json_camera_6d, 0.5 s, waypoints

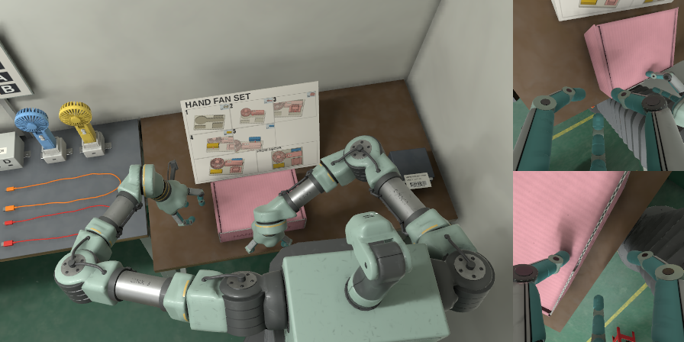R 29 196 1496, -3 32 95, 17 94 -31, 94, tips 0 -55 146, 48 27 147, -47 27 147. L -185 107 1451, 41 35 84, 82 -55 -17, 44, tips 0 30 147, 26 -15 146, -26 -15 147. Base. Camera 2299, 0 -46 -89
{"right": {"position": [0.029, 0.196, 1.496], "rotation": [0.986, -0.149, 0.077, 0.166, 0.936, -0.309], "gripper": 0.094, "thumb": [0.000, -0.055, 0.146], "index": [0.048, 0.027, 0.147], "middle": [-0.047, 0.027, 0.147]}, "left": {"position": [-0.185, 0.107, 1.451], "rotation": [-0.401, -0.758, 0.515, 0.817, -0.550, -0.173], "gripper": 0.044, "thumb": [0.000, 0.030, 0.147], "index": [0.026, -0.015, 0.146], "middle": [-0.026, -0.015, 0.147]}, "base": [0.000, 0.000, 0.000]}

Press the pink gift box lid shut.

{"right": {"position": [0.029, 0.184, 1.477], "rotation": [0.985, -0.152, 0.077, 0.169, 0.930, -0.326], "gripper": 0.094, "thumb": [0.000, -0.054, 0.147], "index": [0.047, 0.027, 0.147], "middle": [-0.048, 0.028, 0.147]}, "left": {"position": [-0.185, 0.106, 1.452], "rotation": [-0.401, -0.757, 0.516, 0.818, -0.550, -0.171], "gripper": 0.032, "thumb": [0.000, 0.023, 0.147], "index": [0.021, -0.012, 0.147], "middle": [-0.021, -0.012, 0.147]}, "base": [0.000, 0.000, 0.000]}
